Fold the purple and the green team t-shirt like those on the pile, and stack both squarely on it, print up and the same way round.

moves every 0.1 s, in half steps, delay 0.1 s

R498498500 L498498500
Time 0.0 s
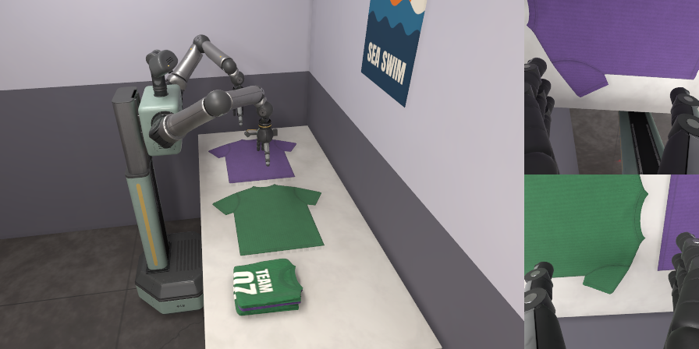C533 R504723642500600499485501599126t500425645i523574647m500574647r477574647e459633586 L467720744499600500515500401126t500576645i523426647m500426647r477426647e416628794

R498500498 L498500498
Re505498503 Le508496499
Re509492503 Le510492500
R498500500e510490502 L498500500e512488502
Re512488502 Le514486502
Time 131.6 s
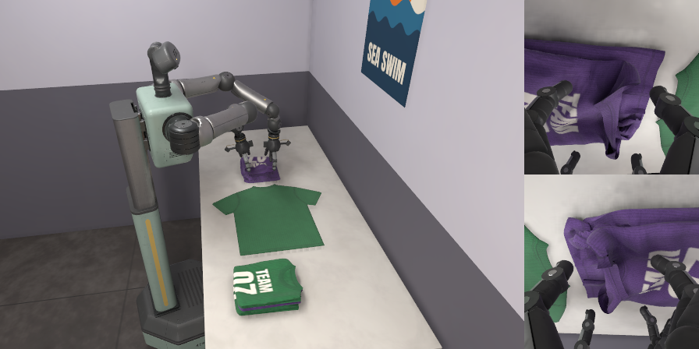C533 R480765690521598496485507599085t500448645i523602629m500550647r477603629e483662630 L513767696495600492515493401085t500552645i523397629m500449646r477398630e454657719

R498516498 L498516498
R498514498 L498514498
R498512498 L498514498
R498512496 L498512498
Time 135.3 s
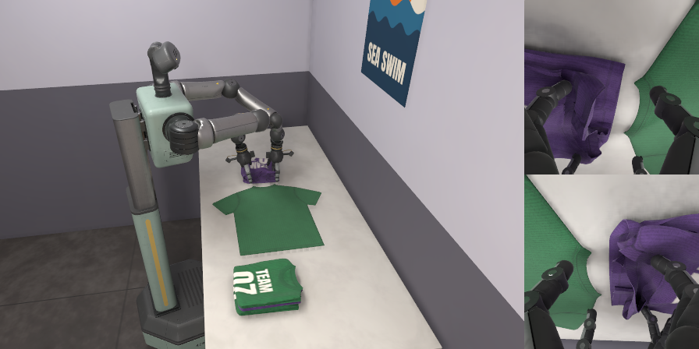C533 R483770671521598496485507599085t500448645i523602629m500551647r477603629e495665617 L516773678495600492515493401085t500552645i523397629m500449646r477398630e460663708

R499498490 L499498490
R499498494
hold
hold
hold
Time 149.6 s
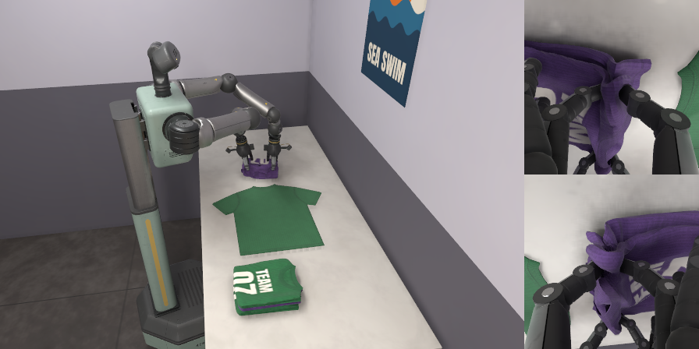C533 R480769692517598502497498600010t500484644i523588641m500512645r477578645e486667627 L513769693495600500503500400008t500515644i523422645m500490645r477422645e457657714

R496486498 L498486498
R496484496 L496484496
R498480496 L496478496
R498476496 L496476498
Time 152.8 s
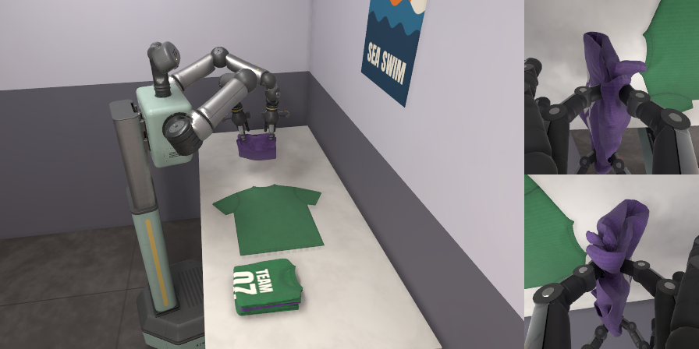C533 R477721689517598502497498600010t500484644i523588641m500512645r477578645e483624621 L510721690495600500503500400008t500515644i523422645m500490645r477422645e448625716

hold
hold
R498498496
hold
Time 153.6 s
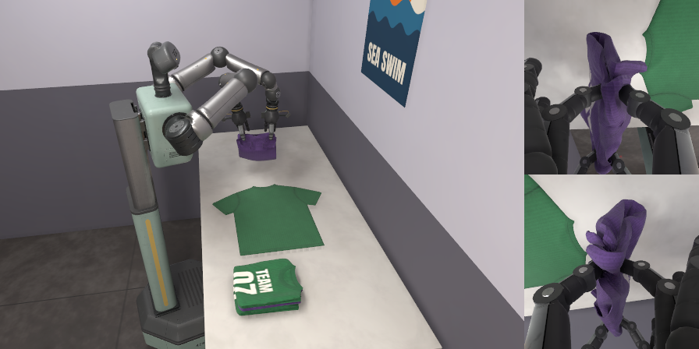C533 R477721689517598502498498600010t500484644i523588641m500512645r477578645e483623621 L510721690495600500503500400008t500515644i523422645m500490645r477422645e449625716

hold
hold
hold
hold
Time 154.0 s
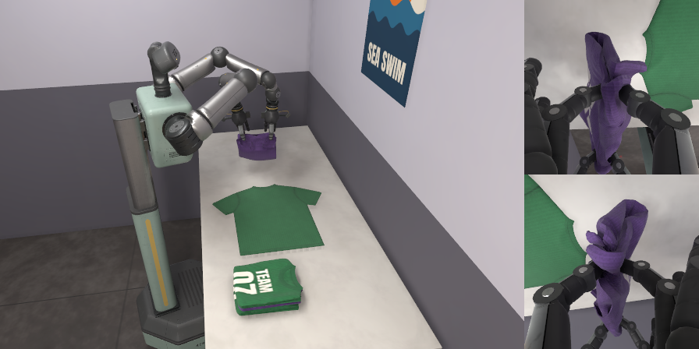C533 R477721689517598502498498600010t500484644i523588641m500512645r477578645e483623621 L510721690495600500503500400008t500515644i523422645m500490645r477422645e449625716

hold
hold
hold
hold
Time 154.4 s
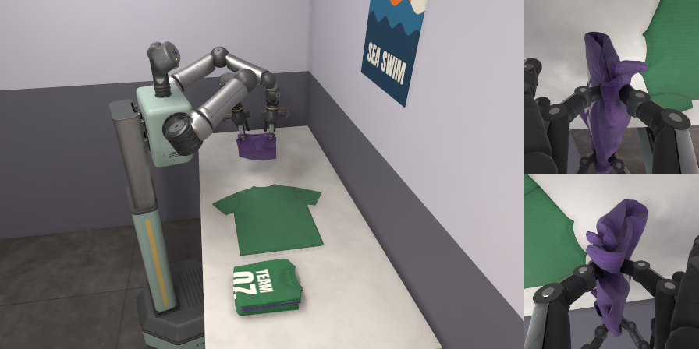C533 R477721689517598502498498600010t500484644i523588641m500512645r477578645e483623621 L510721690495600500503500400008t500515644i523422645m500490645r477422645e449625716

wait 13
R499498494500498500500
R497498490500494500500 L496498496500496500500
R497498488500492500500 L496498496500492500500
R497498486500490500500 L496498496500490500500
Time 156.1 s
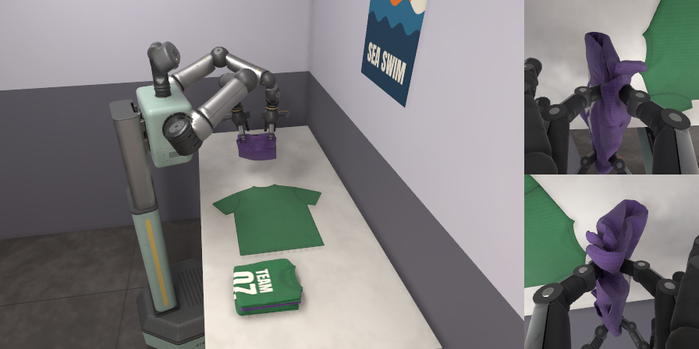C533 R476721688517598502495498600010t500484644i523588641m500512645r477578645e484623620 L510721689495600499504500400008t500515644i523422645m500490645r477422645e448625716

R498496482502488500500 L494496495500488500500
R496496478502488500500 L494496495500486500500
R496498476500484500500t500508497 L494498495500484500500e500498498
R496498476500482500500 L492498495500482500500e498490496
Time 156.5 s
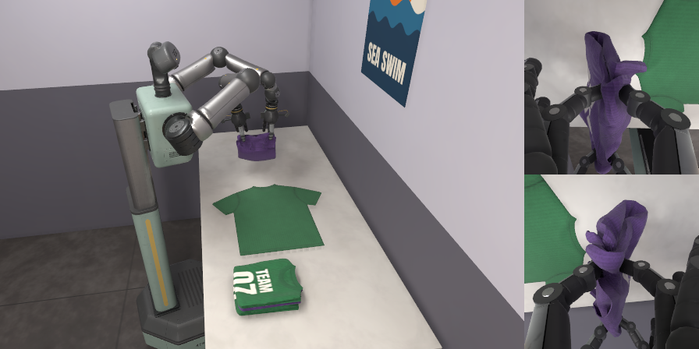C533 R476721685517598505487498599010t500485644i523588641m500512645r477578645e486622617 L510720689495600499513500401008t500515644i523422645m500490645r477422645e448626717

R497498472500480500500 L490496495500480500500e498492498
R497496468500478500500 L490496497500478500500
R499498466500476500500t500508497 L490498495500476500500
R499498466500474500500 L489498493500474500500
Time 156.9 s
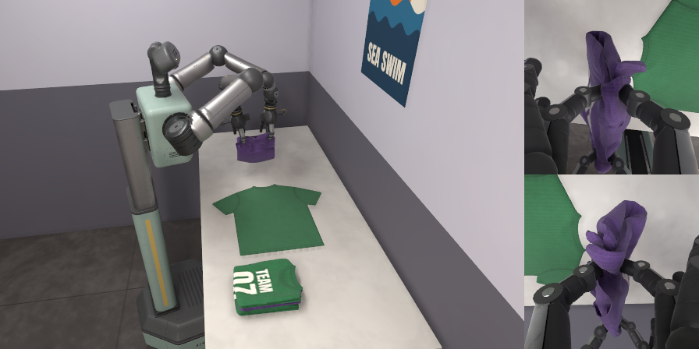C533 R476721679516598507472498596009t500485644i523588641m500512645r477578645e490620612 L508720689495600498528499404008t500515644i523422645m500490645r477422645e447624718

R500498464500472500500 L487498493500472500500
R500498464500474500500 L487498493500474500500
R499498466500474500500m500488495 L486498495500474500500
R501496466500474500500e514488465 L487498493500474500500e496496504
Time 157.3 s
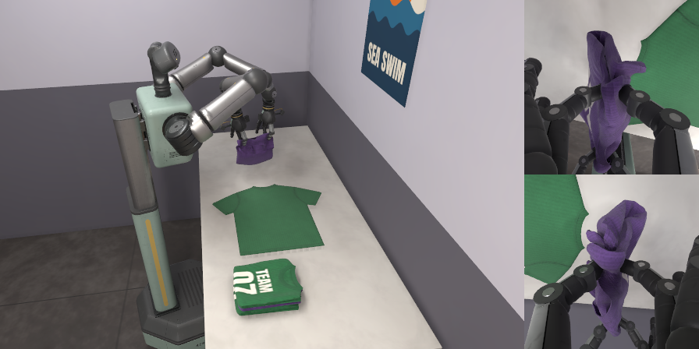C533 R476721672514598510454498589009t500485644i523588641m500512645r477578645e494619604 L506720688495600497546499411007t500515644i523422645m500490645r477422645e445626721

R504496464500474500500 L483498492500474500500e494488499
R503498466500474500500t500508497 L483496492500474500500e494492501
R503498466500472500500 L483496492500472500500
R503498468500474500500 L483498490500474500500
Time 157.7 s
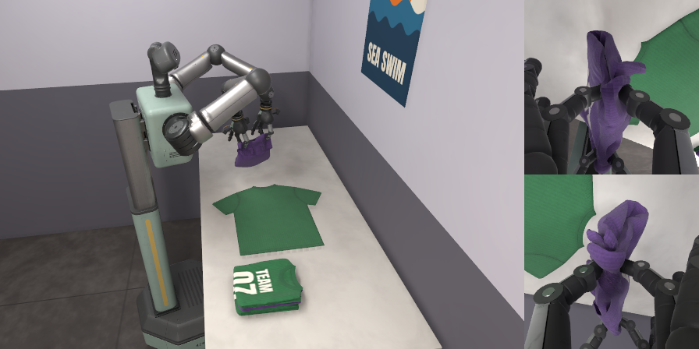C533 R477720665512598513437498577009t500485644i523588641m500512645r477578645e497616597 L503720687496600496563500422007t500515644i523422645m500490645r477422645e443624722

R505498468500474500500 L481498490500474500500
R505498470500474500500 L483498490500474500500
R505498470500474500500 L481498490500474502500
R507498471500474500500 L479498490500474502500
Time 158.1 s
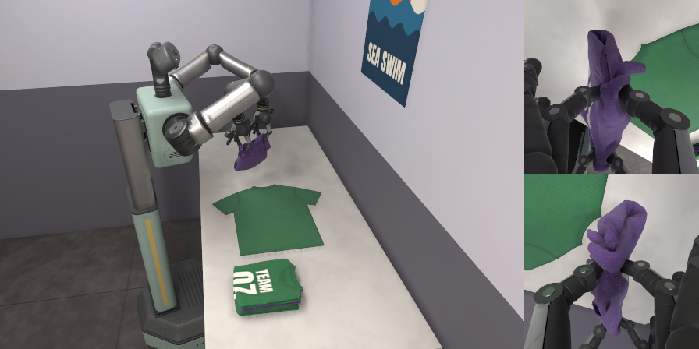C533 R478720659509598515422498563009t500485644i523588641m500512645r477578645e500616589 L500720685497600496577499437007t500515644i523422645m500490645r477422645e441625725

R507496471500474500500 L481496490500474500500
R507496473500474500500e507494467 L481498488500474500500e494494503
R507498473500472500500 L479498486500472500500e494484497
R507498473500474500500 L477496486500474500500e494490501
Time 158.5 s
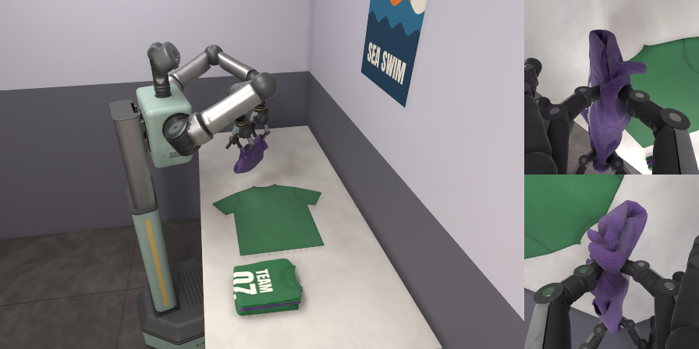C533 R480720653506598516411497546009t500485644i523588641m500512645r477578645e502615581 L496720683498600495589500454007t500515644i523422645m500490645r477422645e440625727

R509498475500474498500 L477498486500474500500e496500504
R510498477500474498500 L479498486500474500500
R508498477500474500500 L479498486500474500500
R508496477500474500500 L477498486500474500500
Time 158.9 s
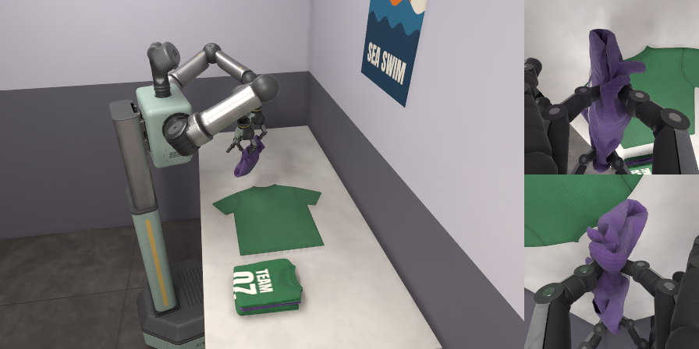C533 R482720648503598517404498527008t500486644i523588641m500511645r477578645e503615573 L491720680499600495596500472007t500515644i523422645m500490645r477422645e438624728

R508498477500474500500 L476498483500474500500
R508498479500474500500 L476498481500474502500
R508498479500474500500 L478498482500474502500
R510498481500474500500 L478496480500474500500
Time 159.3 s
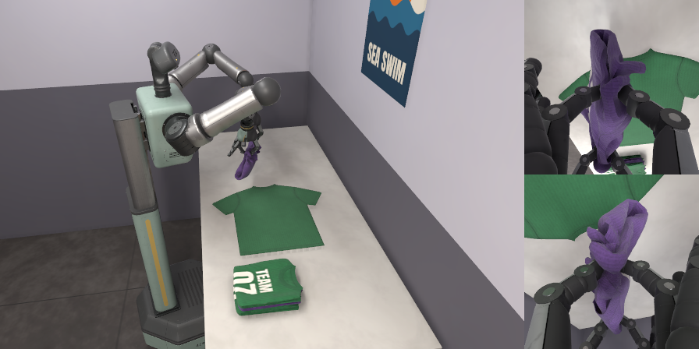C533 R484720643499598517400498508008t500486644i523588641m500511645r477578645e504615566 L487720677500600495600500492007t500515644i523422645m500490645r477422645e437625730

R508498483500474500500 L478496480500474500500
R508498483500474500500e498496480 L478498480500474500500
R508498483500474500500 L478498480500474500500
R508498485500476498500 L478498482500476500500
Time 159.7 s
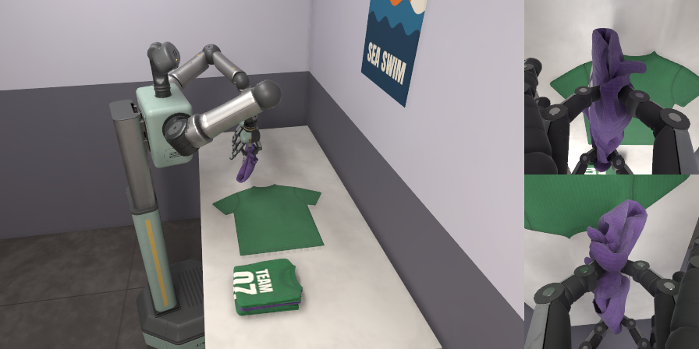C533 R486720639495598517401497488008t500486644i523588641m500511645r477578645e504615561 L482719672501600495599500512007t500514644i523422645m500490645r477422645e437626730

R507498487500478500500 L482498482500478500500
R505498488500480500500 L484498482500480500500
R505498492500484500500 L486498484500484500500
R503498492500486500500 L485498486500486500500
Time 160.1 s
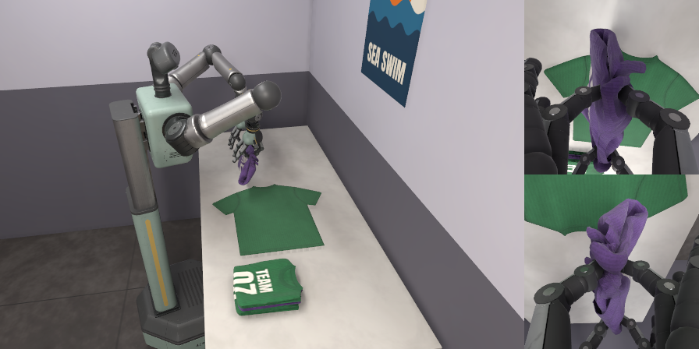C533 R488719636493598516404498471008t500486644i523588641m500511645r477578645e504615558 L479719669502600495596500529007t500514644i523422645m500490645r477422645e437626730

R503498494500488500500 L489498489500488500500e503490494
R503498494500490498500 L491500489500490500500e501484492
R500498496500492498500 L491498491500492500500e499484492
R498498496500494500500 L493498493500494500500e499486494
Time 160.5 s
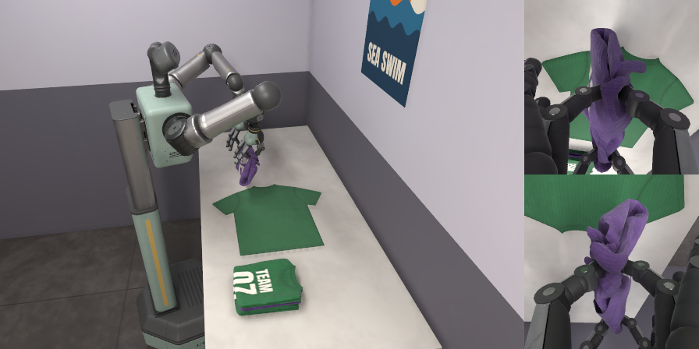C533 R489719635491598515407498462008t500486644i523588641m500511645r477578645e504615557 L477719666502600496593500538007t500514644i523422645m500490645r477422645e438624728

Le500492496
hold
hold
hold
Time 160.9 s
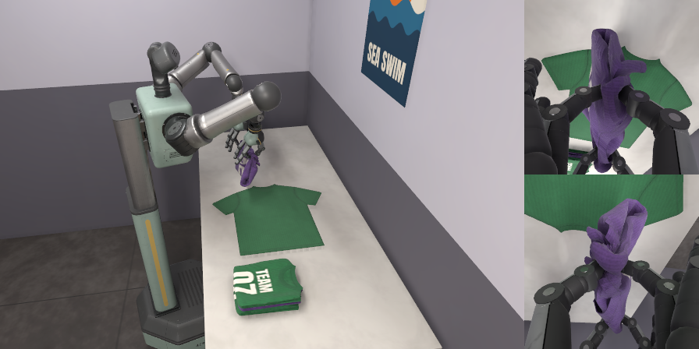C533 R489719634491598515408498460008t500486644i523588641m500511645r477578645e504615556 L476719665502600496592500540007t500514644i523422645m500490645r477422645e438622727

hold
R496498502 L496498502
hold
hold
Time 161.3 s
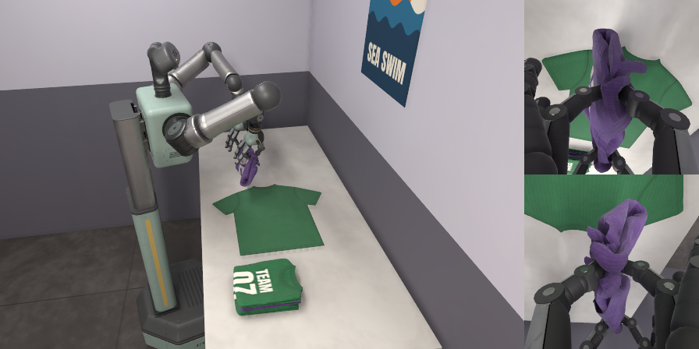C533 R489719635491598515408498460008t500486644i523588641m500511645r477578645e504615556 L476719666502600496592500540007t500514644i523422645m500490645r477422645e437622728

hold
hold
hold
hold
hold
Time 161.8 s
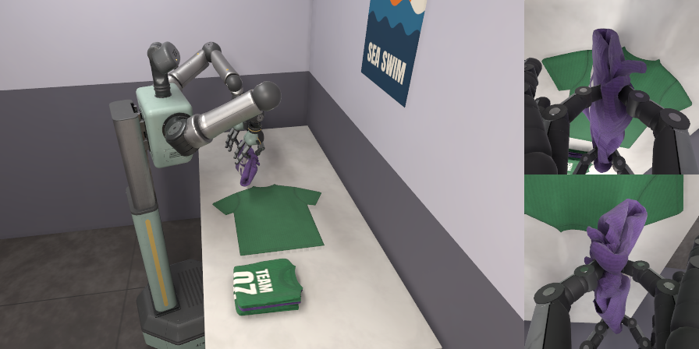C533 R489719635491598515408498460008t500486644i523588641m500511645r477578645e504615557 L476719666502600496592500540007t500514644i523422645m500490645r477422645e437622728

hold
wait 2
B500499500
B498495499
B495488496
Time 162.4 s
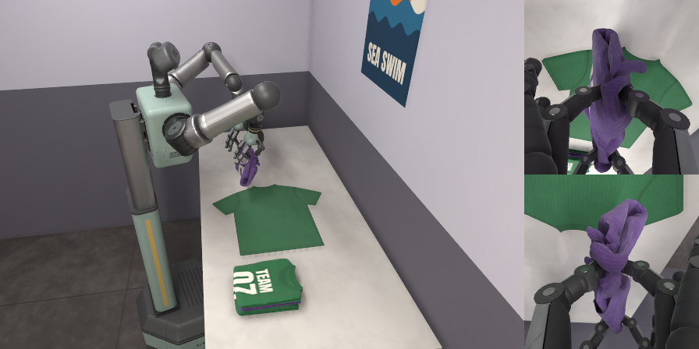C533 R489719635491598515408498460008t500486644i523588641m500511645r477578645e504615556 L476719666502600495592500540007t500514644i523422645m500490645r477422645e437622728

B491480494
L499496490 B488473492
R499498490 B485466490
B482460489
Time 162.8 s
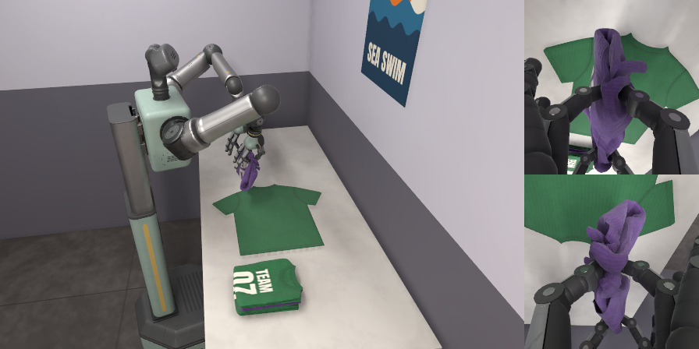C533 R489719622491598515408498462008t500486644i523588641m500511645r477578645e503615546 L477719654502600495592500538007t500514644i523422645m500490645r477422645e439622718

B479454487
B477450485
B475445483
B473442483
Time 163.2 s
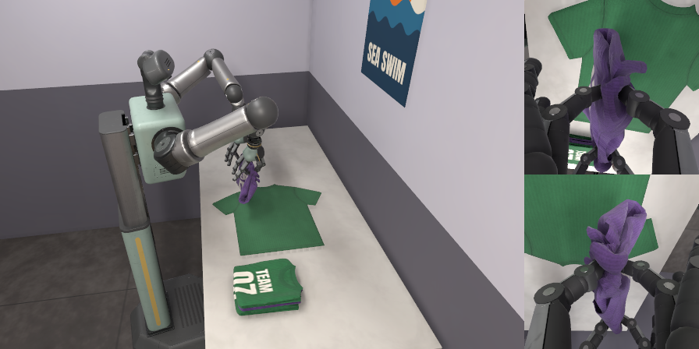C533 R489719596492598515406498466008t500486644i523588641m500511645r477578645e500615520 L478719627502600495594500534007t500514644i523422645m500490645r477422645e443622695

L498498494 B472440483
B471436482
B471435481
B470436481
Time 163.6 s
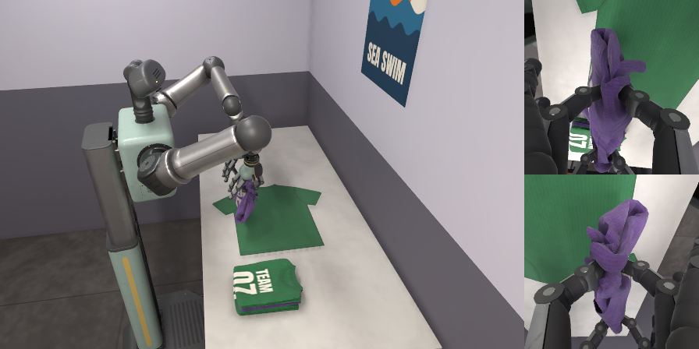C533 R487719560493598516404498471008t500486644i523588641m500511645r477578645e494615485 L478719593502600495596500529007t500514644i523422645m500490645r477422645e446622663

B471437481
B472439482
B473441482
B475445484
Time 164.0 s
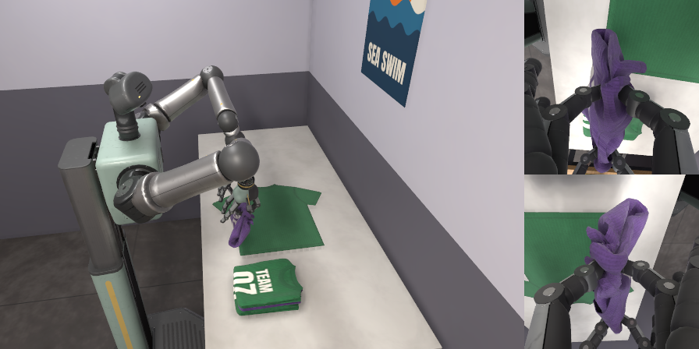C533 R483719524494598517403498476008t500486644i523588641m500511645r477578645e486615449 L476719557502600495597500524007t500514644i523422645m500490645r477422645e448622629

B477449485
B478452486
B481459488
B485466490
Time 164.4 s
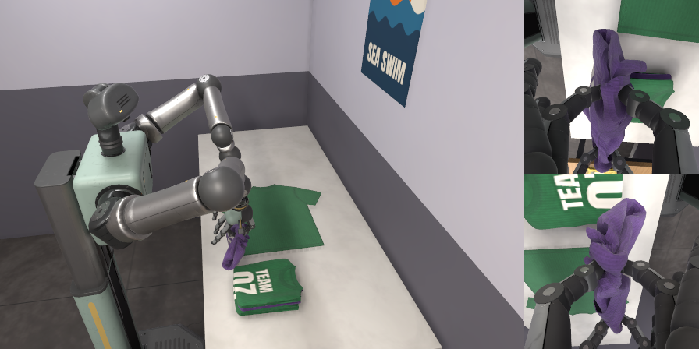C533 R479719496494598517402498480008t500486644i523588641m500511645r477578645e477615419 L473719529501600495598500519007t500514644i523422645m500490645r477422645e448622601

B488472492
B491479494
B494486496
hold
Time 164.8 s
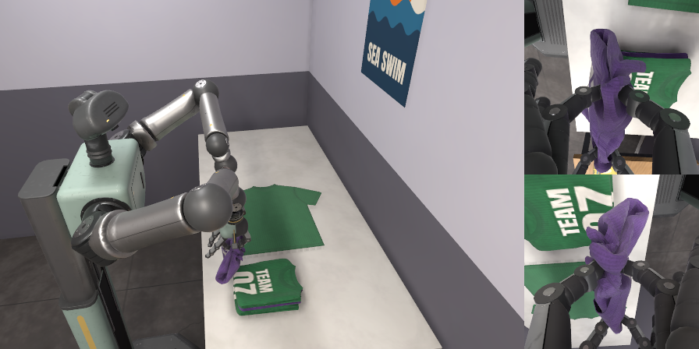C533 R476719482495598517402498483008t500486644i523588641m500511645r477578645e473615404 L471719515501600495599500517007t500514644i523422645m500490645r477422645e448622586

hold
hold
hold
hold
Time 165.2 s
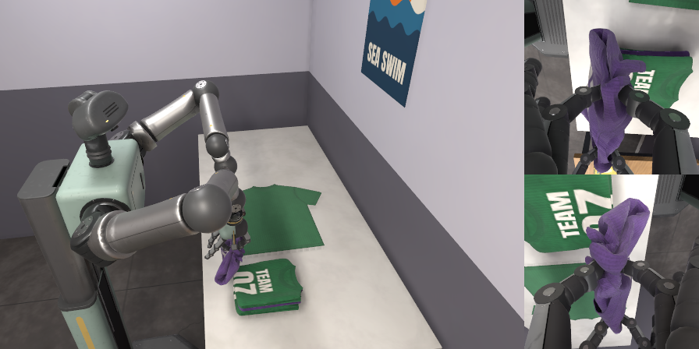C533 R476719482495598517402498483008t500486644i523588641m500511645r477578645e472615402 L471719515501600495599500517007t500514644i523422645m500490645r477422645e448622584

L495498497500500500500
hold
hold
hold
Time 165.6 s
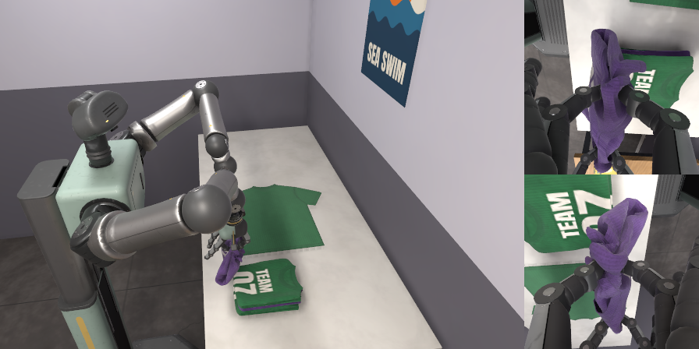C533 R476719481495598517402498483008t500486644i523588641m500511645r477578645e472615402 L470719514501600495599500517007t500514644i523422645m500490645r477422645e448622584

hold
hold
hold
R497500496 L499498496
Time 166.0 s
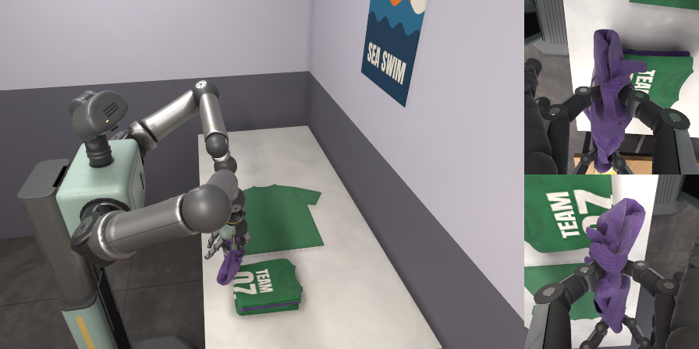C533 R476719481495598517402498483008t500486644i523588641m500511645r477578645e472615402 L471719515501600495599500517007t500514644i523422645m500490645r477422645e448623584

R501500494 L501500494
R503500492 L503502492
R505502489 L505502491
R506504487 L507504489
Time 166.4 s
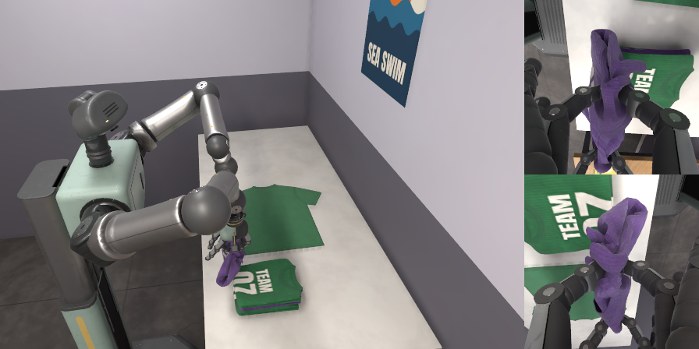C533 R477720480495598517402498483008t500486644i523588641m500511645r477578645e472615401 L471720513501600495599500517007t500514644i523422645m500490645r477422645e449623583

R508504485 L508506487
R510506484 L510508484
R512508482 L510510484
R514510482 L512510484
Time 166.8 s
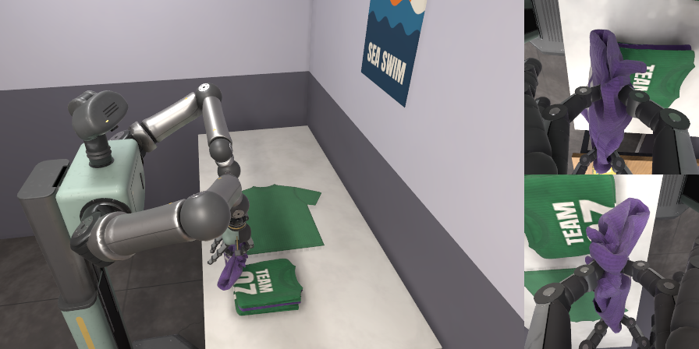C533 R479721477495598517402498483008t500486644i523588641m500511645r477578645e471617398 L474722510501600495599500517007t500514644i523422645m500490645r477422645e451624580

R514512484 L514512484
R514512486 L514514488
R514512486 L515514490
R514514488 L513514490
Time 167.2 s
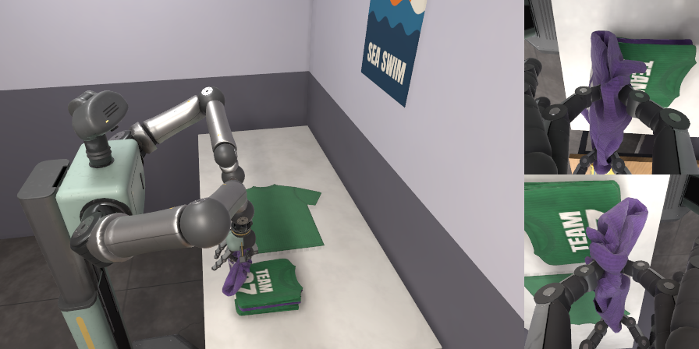C533 R483724473495598517402498483008t500486644i523588641m500511645r477578645e472619395 L477725507501600495599500517007t500514644i523422645m500490645r477422645e454626576

R515516490 L513516492
R515518492 L513520494
R513520492 L515522494
R513520494 L516520496
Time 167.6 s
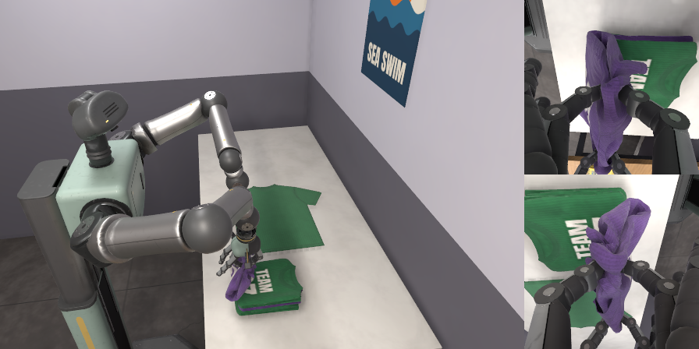C533 R486728471495598517402498483008t500486644i523588641m500511645r477578645e472621394 L481729505501600495599500517007t500514644i523422645m500490645r477422645e456628573

R516520498 L514520498
R516518502 L514518502
R516516502 L517516504
R519516503e513526504 L519514505
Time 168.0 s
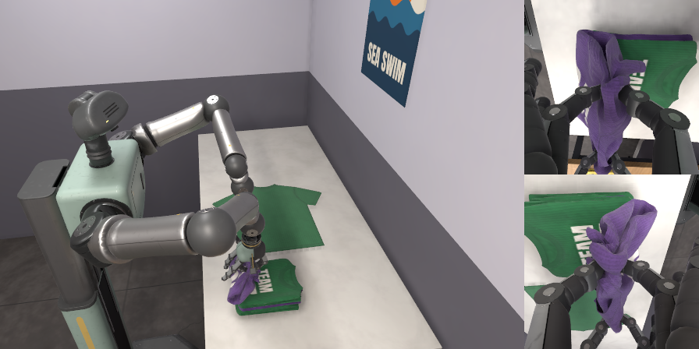C533 R490733470495598517402498483008t500486644i523588641m500511645r477578645e474624395 L485733505501600495599500517007t500514644i523422645m500490645r477422645e458632571

R521514503e513528504 L521512505
R521512503 L523512503
R521510505 L523512503
R521512505 L521510505
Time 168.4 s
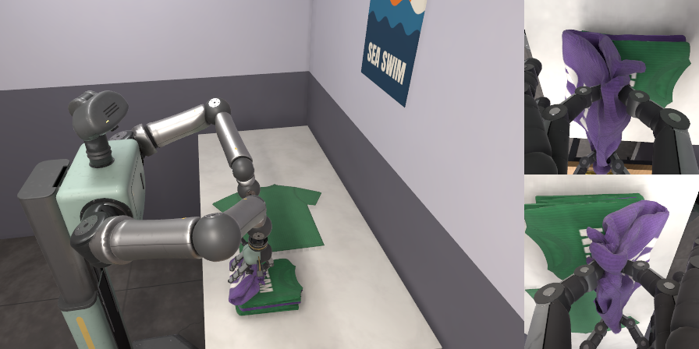C533 R495736471495598517402497483008t500486644i523588641m500511645r477578645e476629396 L490737505501600495599500517007t500514644i523422645m500490645r477422645e459634570

R523512505 L521510505
R523512505 L521512505
R521512505 L521514505
R521514505 L521514503
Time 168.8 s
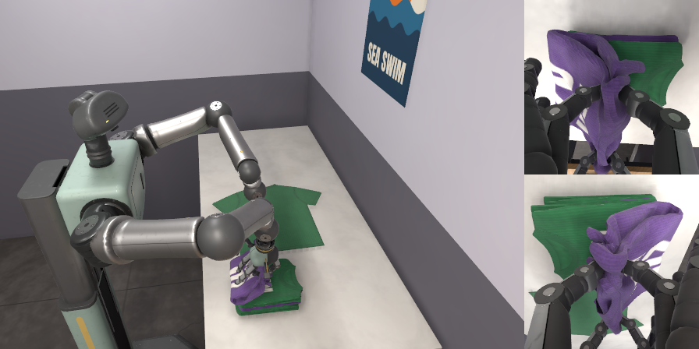C533 R500739472494598517402497483008t500486644i523588641m500511645r477578645e478631399 L495739506501600495599500517007t500514644i523422645m500490645r477422645e460636568

R519514503 L517514504500500498500
R517516504 L515516504e506510487
R517518504 L515518504e506508485
R514518502 L514518502
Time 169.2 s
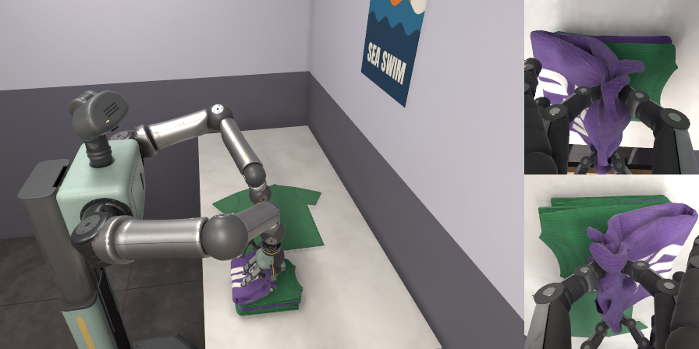C533 R505743472495598517402497483008t500486644i523588641m500511645r477578645e480634401 L500743507501600495599500517007t500514644i523422645m500490645r477422645e461638566

R514520502 L515520504
R515522504 L514522502
R515522504 L512522502
R512522502e509530507 L513522504
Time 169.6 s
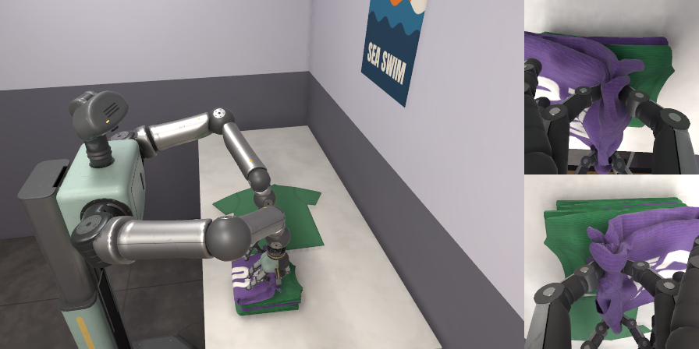C533 R509748473494598517402497483008t500486644i523588641m500511645r477578645e481637404 L503748507501600495599500517007t500514644i523422645m500490645r477422645e462641564

R510522503e509534505 L511522505
R510522503 L510522503
R508522503 L508522501
R506522501 L506520501
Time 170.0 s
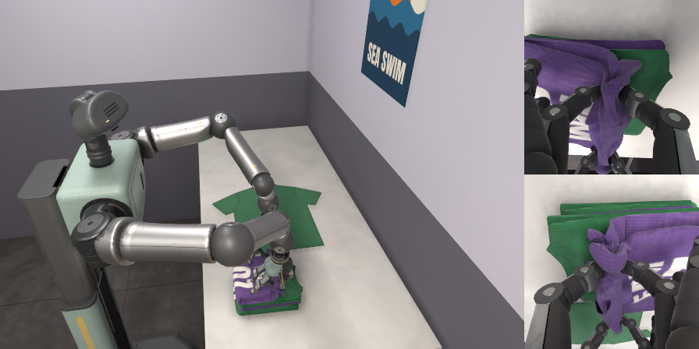C533 R512753473495598517402498483008t500486644i523588641m500511645r477578645e483642405 L506754508501600495599500517007t500514644i523422645m500490645r477422645e464644562

R506520501 L506518503
R504516501 L505518503
R504516501 L502518502
R502514502 L502514500
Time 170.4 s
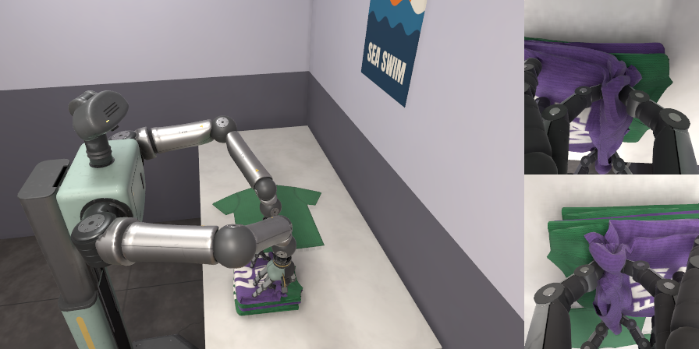C533 R514758473495598517402498483008t500486644i523588641m500511645r477578645e484646407 L508758508501600495599500517007t500514644i523422645m500490645r477422645e464648561

R500512502 L502510500
R500508500 L500508502
R500506500 L498508502
hold
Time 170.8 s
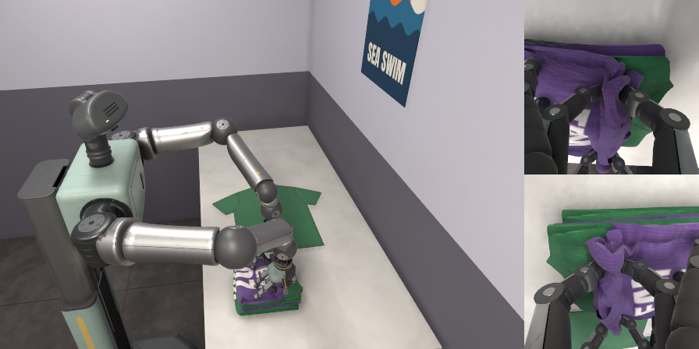C533 R514760474495598517402498483008t500486644i523588641m500511645r477578645e484647408 L509760508501600495599500517007t500514644i523422645m500490644r477422645e465649560

hold
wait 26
R500502502 L500502500
R502502502t500506498i500503498m500491497r500504498 L502504500t500494498i500497498m500507497r500497499
R504502501t500501500i500508494m500498500r500512494 L502504502t500499500i500486492m500501500r500487493
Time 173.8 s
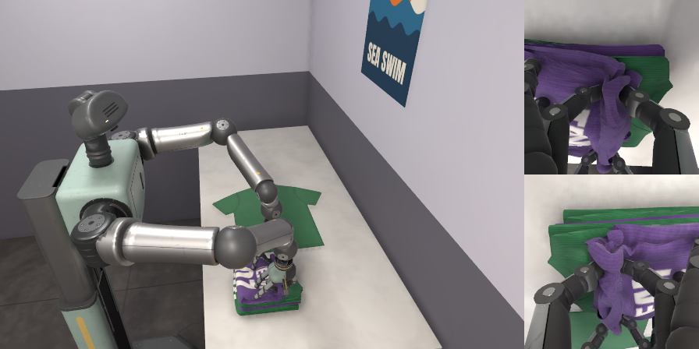C533 R515760474495598517402498483008t500486644i523588641m500511645r477578645e484648408 L509760508501600495599500517007t500514644i523422645m500490644r477422645e465650560

R504504501t500497501m500504501r500521488 L504502501t500503501i500483490m500495502r500482489
R504504501t500493501i500512490m500508501r500517489 L506502501t500507501i500482488m500490502r500483489
R504502501t500496501m500504501r500513491 L504504501t500505501i500485489m500493502r500486489
R504502501t500493500i500509492m500507501 L502502502t500507501i500491493m500490502r500491493
